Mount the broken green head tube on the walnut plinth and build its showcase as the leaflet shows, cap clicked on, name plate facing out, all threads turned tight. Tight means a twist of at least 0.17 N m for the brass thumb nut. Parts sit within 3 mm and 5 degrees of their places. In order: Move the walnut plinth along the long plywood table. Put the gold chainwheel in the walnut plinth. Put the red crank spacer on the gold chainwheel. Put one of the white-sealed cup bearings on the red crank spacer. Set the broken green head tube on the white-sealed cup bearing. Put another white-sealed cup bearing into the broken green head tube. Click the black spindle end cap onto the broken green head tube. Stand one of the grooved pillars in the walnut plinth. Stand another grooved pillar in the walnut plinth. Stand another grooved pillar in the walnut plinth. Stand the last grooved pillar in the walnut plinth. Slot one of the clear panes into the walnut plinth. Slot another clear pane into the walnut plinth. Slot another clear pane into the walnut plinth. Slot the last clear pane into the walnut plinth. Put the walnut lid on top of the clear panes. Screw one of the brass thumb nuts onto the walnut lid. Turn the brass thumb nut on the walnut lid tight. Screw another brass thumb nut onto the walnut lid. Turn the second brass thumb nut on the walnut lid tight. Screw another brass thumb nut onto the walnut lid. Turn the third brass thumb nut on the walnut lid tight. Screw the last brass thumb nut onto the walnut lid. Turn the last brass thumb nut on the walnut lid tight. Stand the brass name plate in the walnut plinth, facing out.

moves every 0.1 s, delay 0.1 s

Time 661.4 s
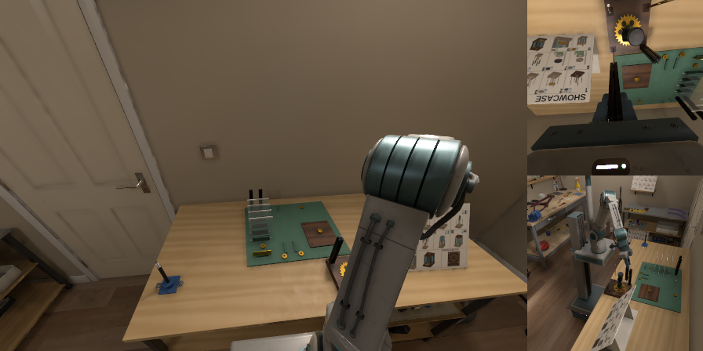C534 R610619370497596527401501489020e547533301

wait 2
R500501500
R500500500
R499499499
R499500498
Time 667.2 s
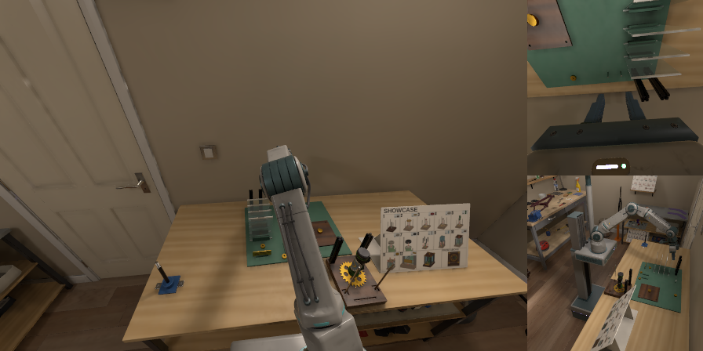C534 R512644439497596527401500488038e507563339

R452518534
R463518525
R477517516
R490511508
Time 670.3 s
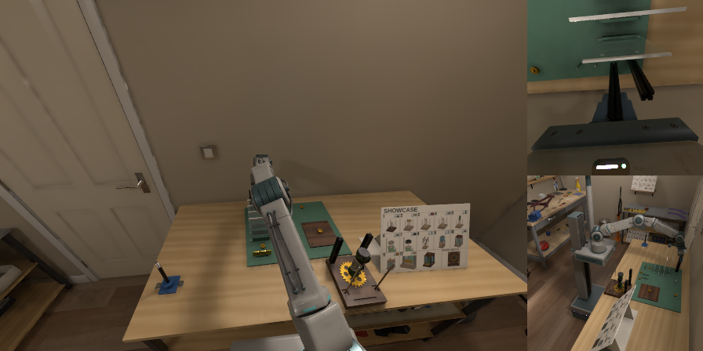C534 R496655451497596527401500487020e503580348

R504450492500489500500
R510442486500487500500
R517440476500485500500
R523447467500483500500
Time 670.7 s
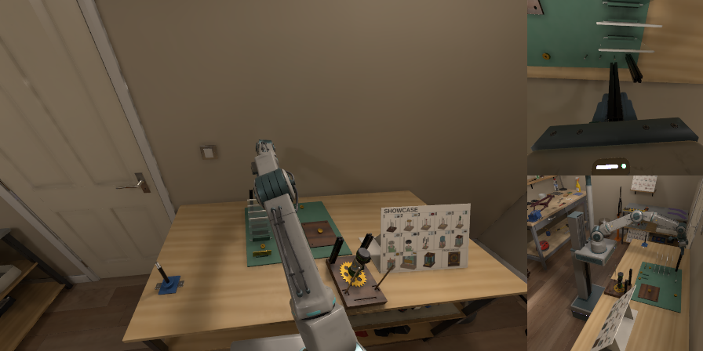C534 R498633447492596527404500471020e508567342

R529459458500482500500
R534469452499482500500
R538480448499481500500
R539488446499480500500e523463459
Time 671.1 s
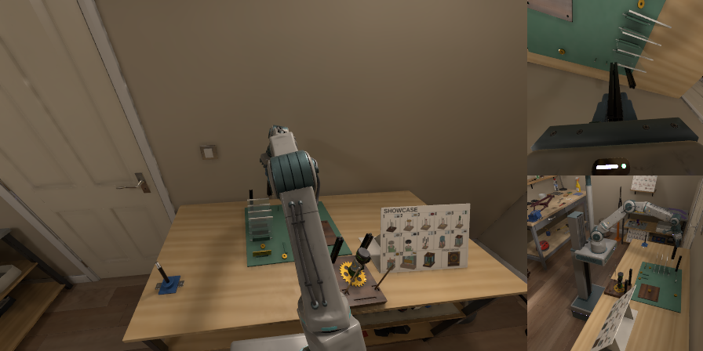C534 R511617429486596524415500448020e517547326

R539494445499480500500e522469459
R539496444500480500500
R540497444500480500500
R541496444499480499500
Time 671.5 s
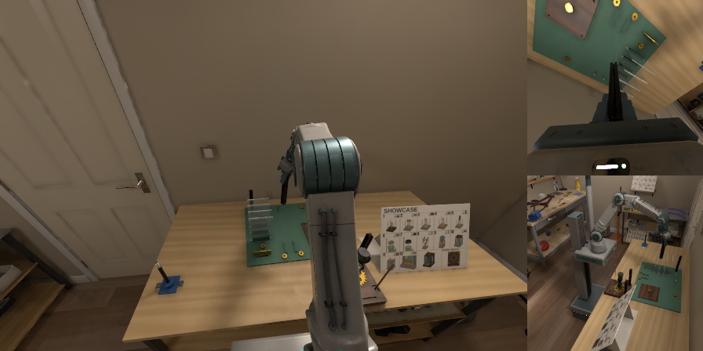C534 R527614406479596519433500425020e527535308

R540497445499479499500
R540497445499479500500
R541497444499480500500
R541497444500481499500
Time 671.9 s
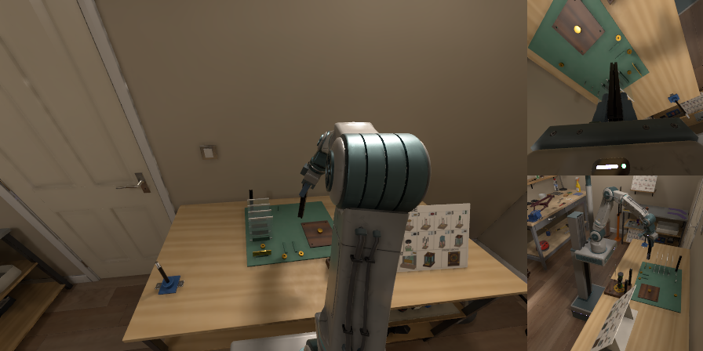C534 R543613383475596511458500409020e534529294

R540497444500481499500
R541497444499481500500
R542498445499482500500
R542499445499483500500
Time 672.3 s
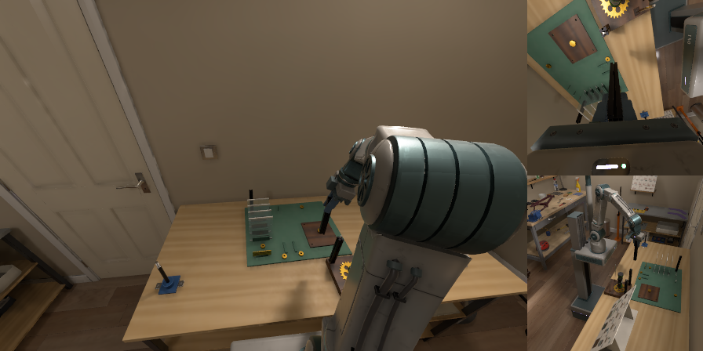C534 R559611360473596504484500401020e537526281

R541501445500484499500
R539503447500485499500
R531508458499489500500
R522511472499493500500
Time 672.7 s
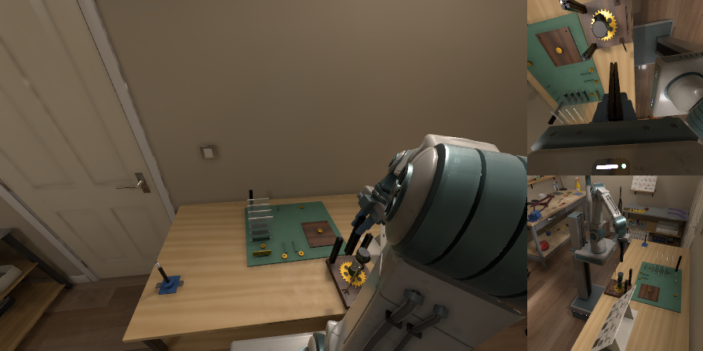C534 R575612337473596499506500400020e538525274

R511510487499496499500
R504505496
R501502500
hold
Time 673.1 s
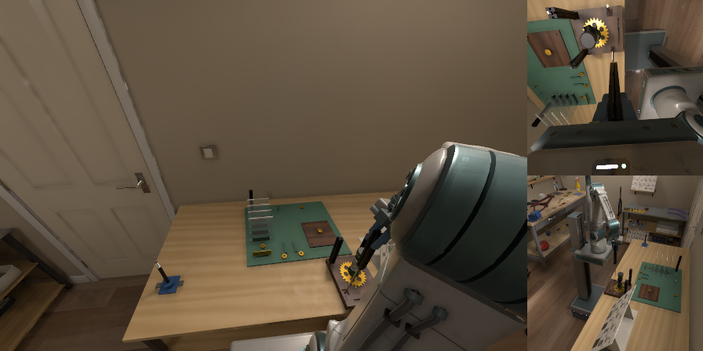C534 R579615332474596496511499401020e539525275

hold
hold
R499501500
R499503501
R499504501
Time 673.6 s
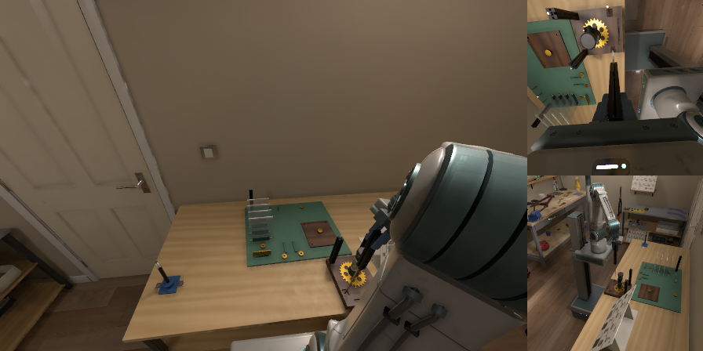C534 R579616332474596496511499401020e539525275

R499505501
R499505501
R499504501
R501503499
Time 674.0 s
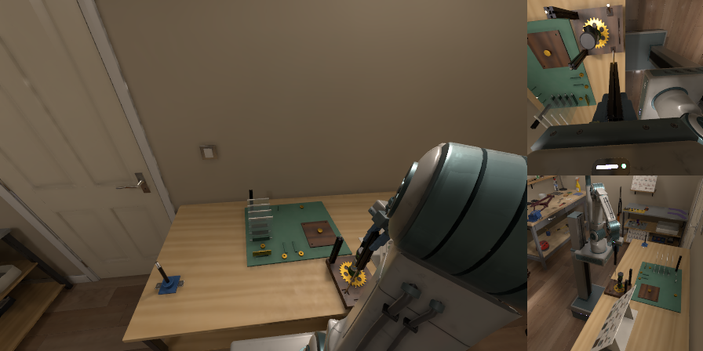C534 R579618333474596496511499401020e539525276

R502502498500500501500
R501502499
R498501501
R498502501
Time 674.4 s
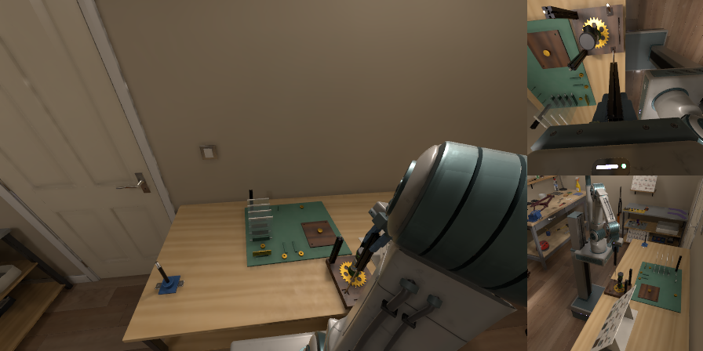C534 R579619332473596497511500401020e539526276

R500503500
hold
hold
hold
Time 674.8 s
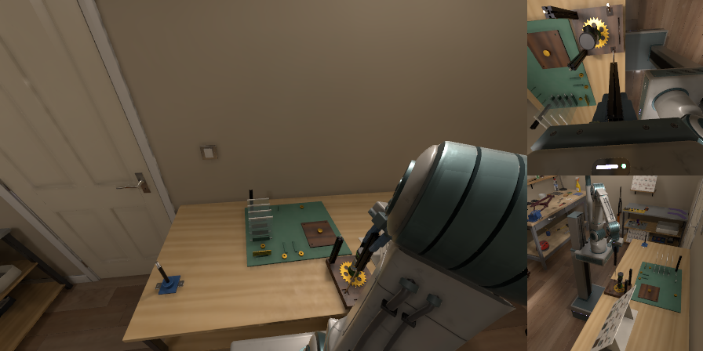C534 R579619333473596496511500401020e539526277

R500501500
R500499500
R499499499
R498499498
R500500500
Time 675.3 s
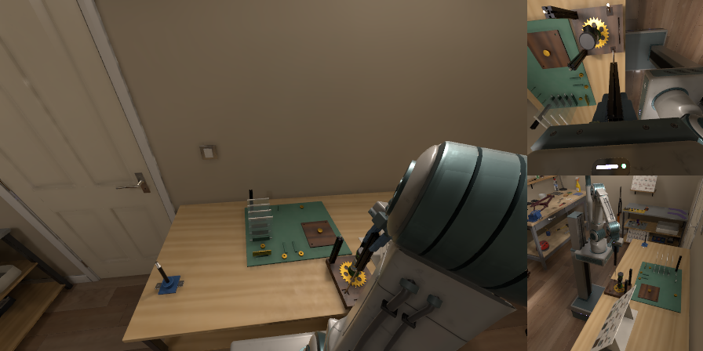C534 R579619332473596497511500401020e539525276

R502501502
R501502501
R498502498
R498502498
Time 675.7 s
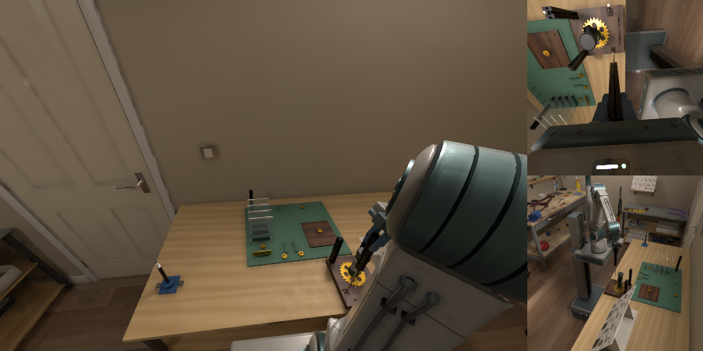C534 R579619332473596496511499401020e539526276

R500501500
hold
hold
R500500500
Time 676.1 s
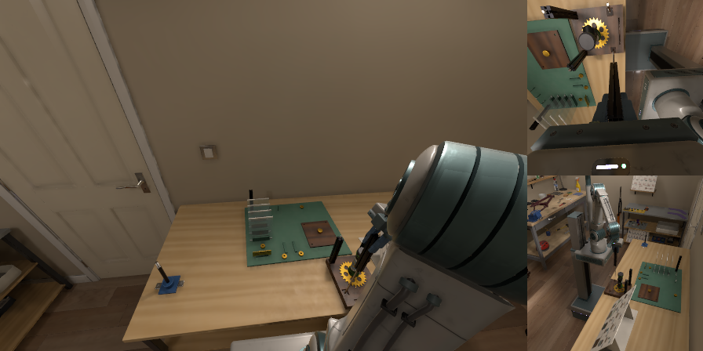C534 R579620332473596496511499401020e539526277

hold
R500503500
R500521500
R500540500
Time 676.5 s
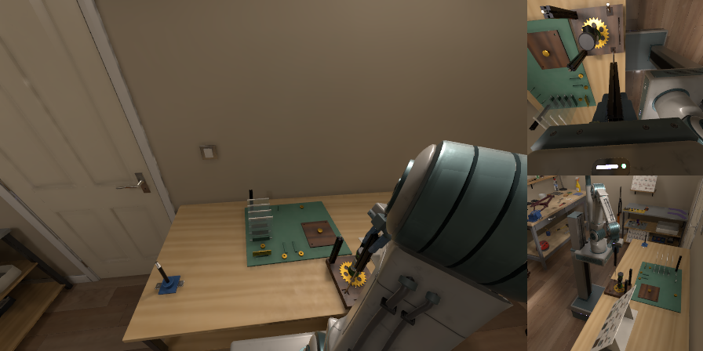C534 R579621333473596496511500401020e540526279

R500551500
R500552500
R500551500
R500551500e511513539
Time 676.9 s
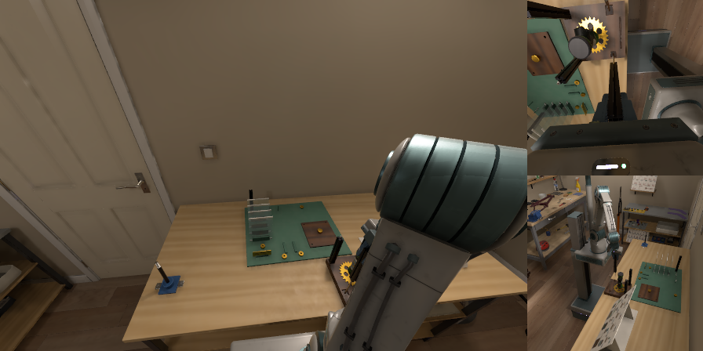C534 R579642333473596496511499401020e544529293

R500551500
R500549499
R500533499
R500516500500501499500
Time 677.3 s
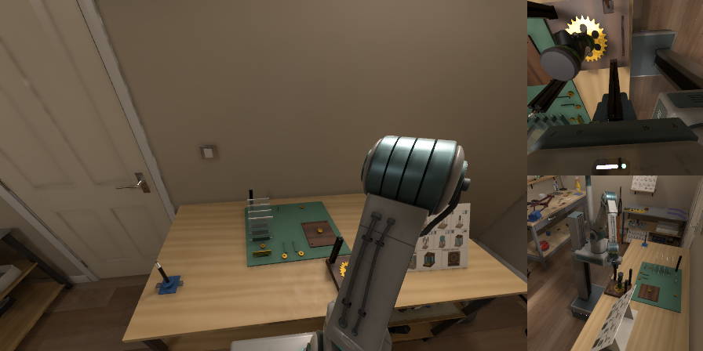C534 R579663332473596496511500401020e551536307

R500504500
hold
hold
hold
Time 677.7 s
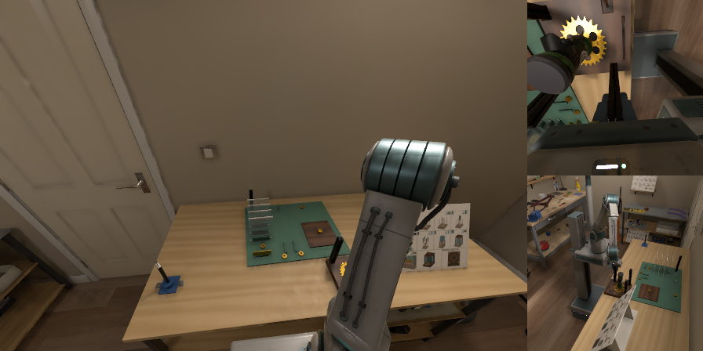C534 R579665332473596497511500401020e551536308

R500500500500500500512
hold
hold
hold
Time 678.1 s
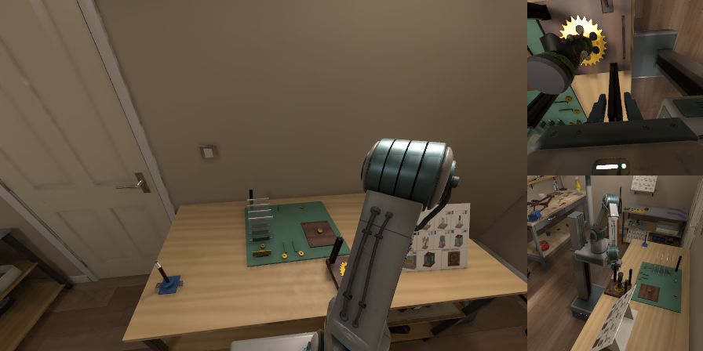C534 R579665333473596497511500401032e551536308

R500494500
R500485500
R499469500
R499452500500501500500
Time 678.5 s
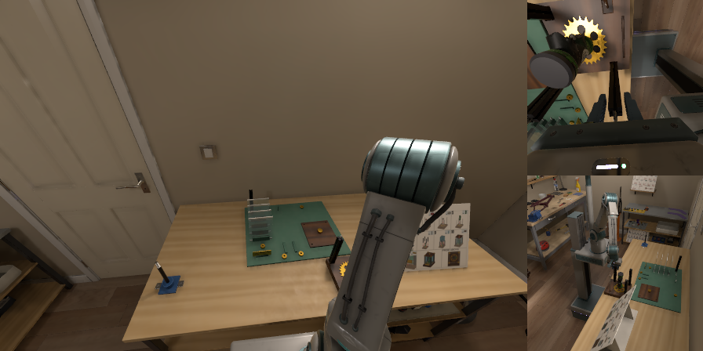C534 R579659332473596497511500401032e548534303

R496441504500505500500
R491439510500509500500
R482447521500513500500
R472459533499515501500
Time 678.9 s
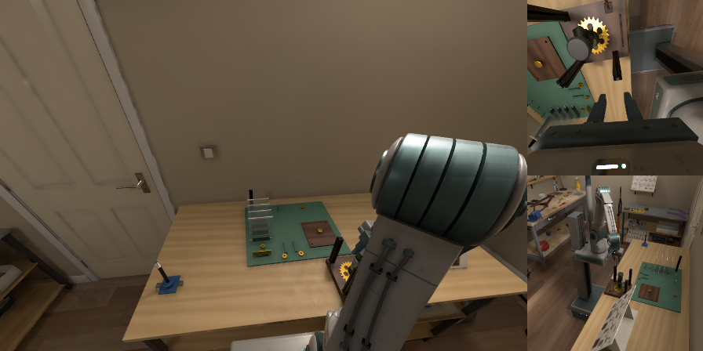C534 R575635337474597501499500400032e541527285

R464473542499515501503
R460487547500516501500
R458497548500517501500
R458504548500518501500
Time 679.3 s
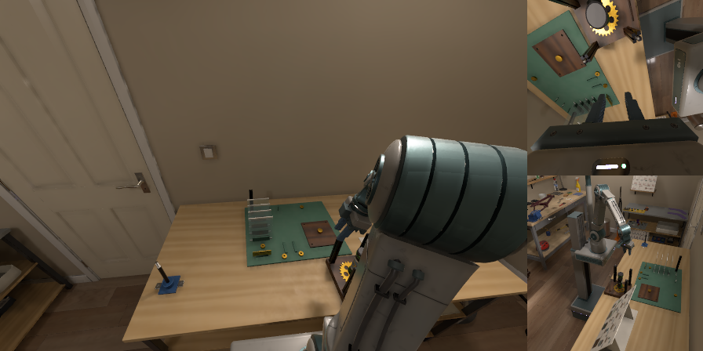C534 R560627355474596506476499403035e537527286

R458509549500518500500
R458510549501519500500
R458510549501519500500e484508528
R459511548501519501503
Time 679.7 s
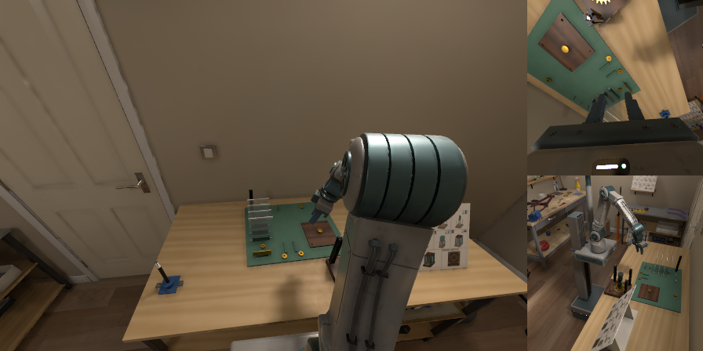C534 R542631376477596513451500413035e532530296

R459512549500520501500
R460512548500520500500
R459511548501519500500
R459511548501519500500
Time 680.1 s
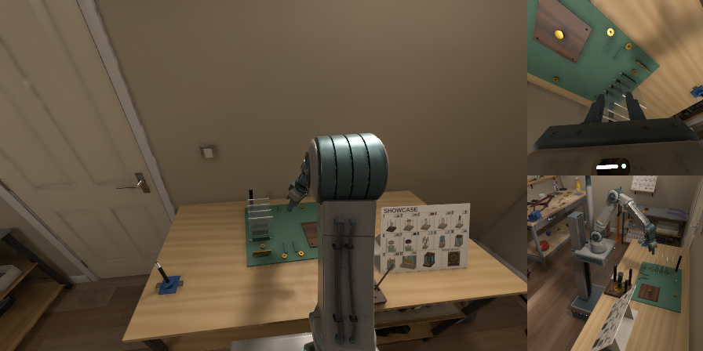C534 R526636396481596518429499430038e524535309

R460511549501519500500
R460511549501519500500
R460511548501519500500e465530531
R460511548501518500500e464534531
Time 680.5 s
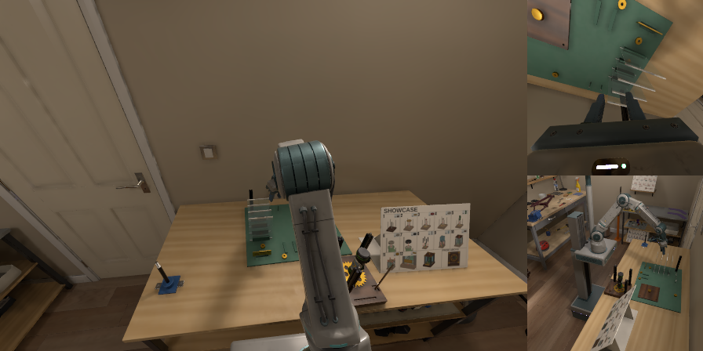C534 R509640416487596523412500452038e511546323

R460512548500517500500e466539531
R460513548500516500500
R461515548501515500500
R461516548501515500500
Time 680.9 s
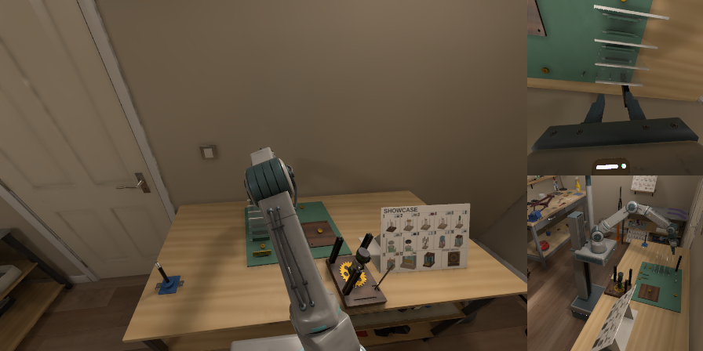C534 R492645436493596526404500473038e499564336

R467518541501513500500
R477519529501509501500
R489515516501505501500
R497508506
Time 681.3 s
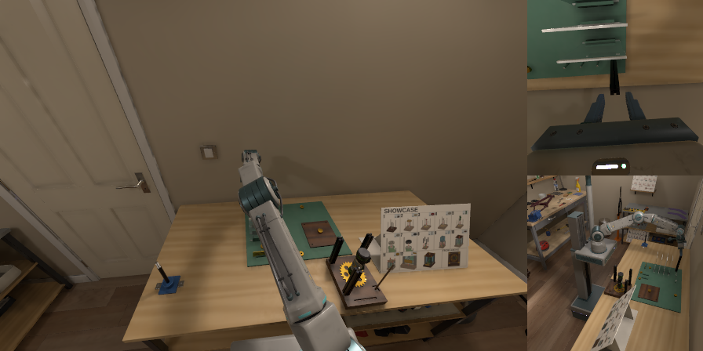C534 R481652449496596527401500487038e495583346

R500503502
hold
R501500500
hold
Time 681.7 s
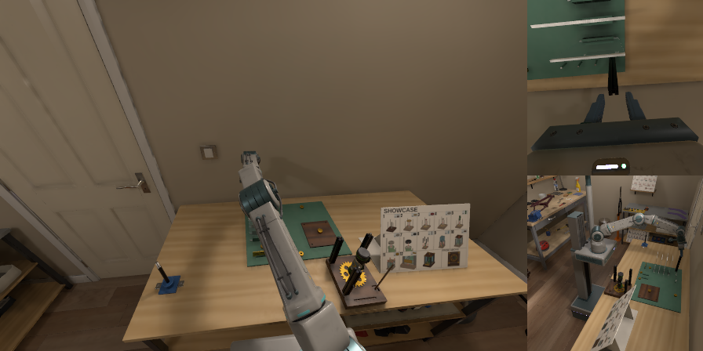C534 R481653449496596527401500488038e495584346

hold
R501514501
R501528501
R502536501
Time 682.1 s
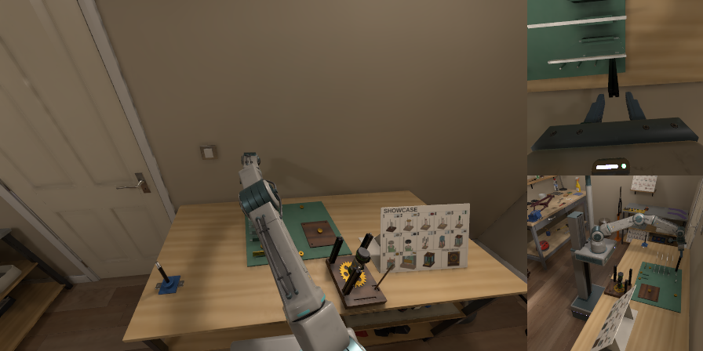C534 R481659449496596527401500487038e495586347

R501532501
R501522501
R500512500
hold
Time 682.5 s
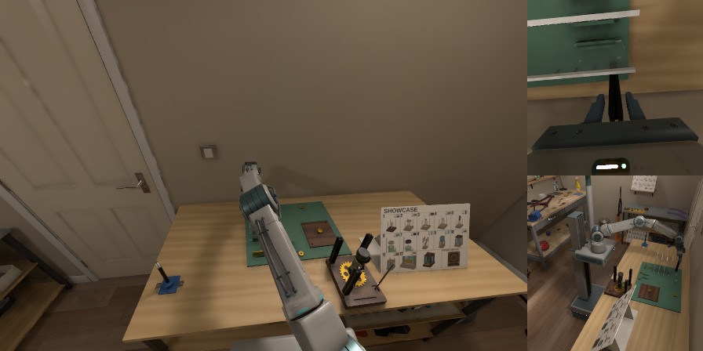C534 R482669450496596527401500487038e494590349

hold
hold
R501500500500499500471
hold
hold
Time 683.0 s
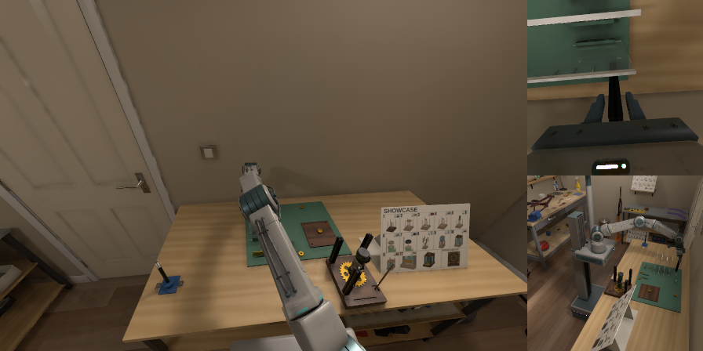C534 R482669450496596527401500486038e494590349

hold
hold
hold
hold
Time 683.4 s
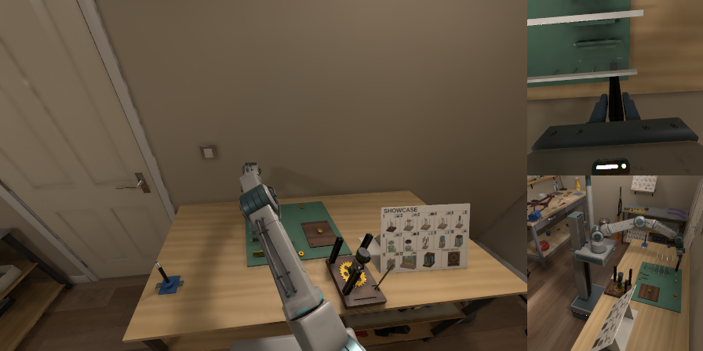C534 R482669450496596527401500486020e494590349

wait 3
R500489500
R500477500
R500465500
R500462499500501500500
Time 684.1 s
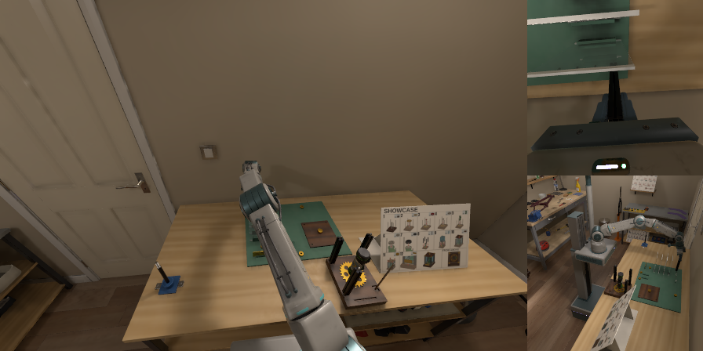C534 R482663450496596527401500487020e495587348

R501459499500503500500
R503457498500506500500e499488494
R508449494500509500500
R513443489500511500500
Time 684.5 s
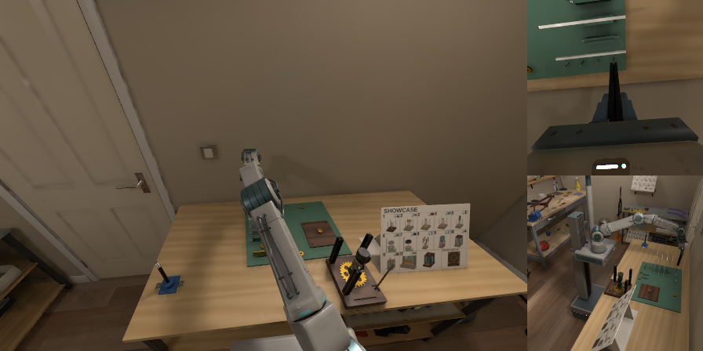C534 R483645449498596527400500493020e495580345

R523441481500513500500
R533447474500514500500
R540459467500515500500
R546470462499516500500
